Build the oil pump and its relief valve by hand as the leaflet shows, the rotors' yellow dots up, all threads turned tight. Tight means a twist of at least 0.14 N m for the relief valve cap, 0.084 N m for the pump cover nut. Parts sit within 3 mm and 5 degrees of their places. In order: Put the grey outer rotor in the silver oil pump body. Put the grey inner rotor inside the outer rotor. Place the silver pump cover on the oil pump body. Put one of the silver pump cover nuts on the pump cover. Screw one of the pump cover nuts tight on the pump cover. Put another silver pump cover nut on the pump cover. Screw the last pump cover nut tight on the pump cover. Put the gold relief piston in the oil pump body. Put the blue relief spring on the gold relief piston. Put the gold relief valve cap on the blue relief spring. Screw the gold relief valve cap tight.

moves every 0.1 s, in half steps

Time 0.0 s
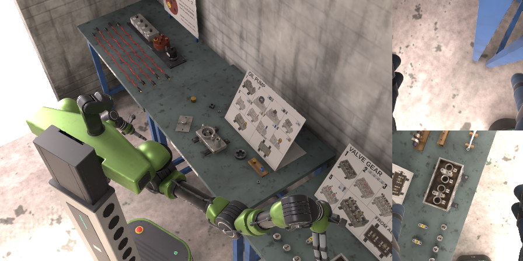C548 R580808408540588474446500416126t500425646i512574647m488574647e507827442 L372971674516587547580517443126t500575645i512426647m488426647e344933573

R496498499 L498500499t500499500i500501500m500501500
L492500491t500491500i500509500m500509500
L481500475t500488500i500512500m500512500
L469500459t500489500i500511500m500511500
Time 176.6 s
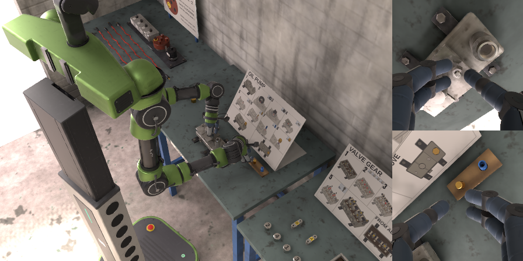C548 R529890561537589527498530405019t500481646i512517647m488517647e431834491 L488896600501600502478502402014t500516646i512485647m488485646e415815589

L497494497496352502500
L500496497496352499500
L500498500497352497500
L498498499498352499500
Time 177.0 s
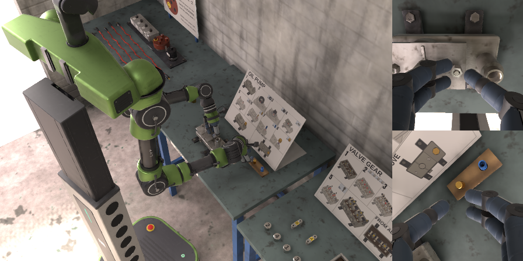C548 R529890561537589527498530405019t500481646i512517647m488517647e431834491 L489896600499600501555501416014t500516646i512485647m488485646e401824586

L498496499500352497500
L498496499500354497500
L500496500500358497500
L502500501500374494500
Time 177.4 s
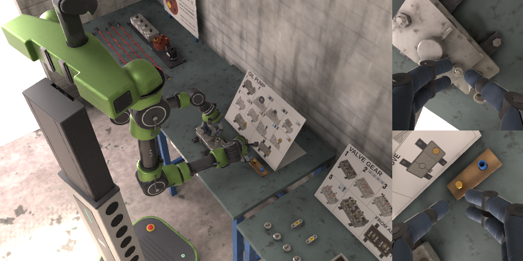C548 R529890561537589527498530405019t500481646i512517647m488517647e431834491 L488895601498600500598502479014t500516646i512485647m488485646e391829580

L503510500500412494500
L501518498
L500516497
hold
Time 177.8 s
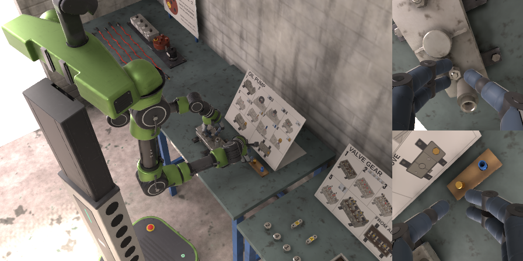C548 R529890561537589527498530405019t500481646i512517647m488517647e431834491 L489897601500600500600500508014t500516646i512485647m488485646e388830578

hold
hold
hold
Lt500494500i500506500m500504501
L498500499500502500500
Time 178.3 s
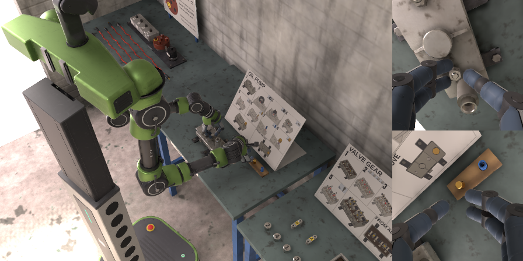C548 R529890561537589527498530405019t500481646i512517647m488517647e431834491 L489898601500600500600500508012t500515646i512486647m488486646e388830578

Lt500494499m500505500
L498500499500510500500t500498499i500506499m500506499
L497500500500540500500t500496498i500503498m500503498
L497498497500578500500t500493497i500505497m500505498
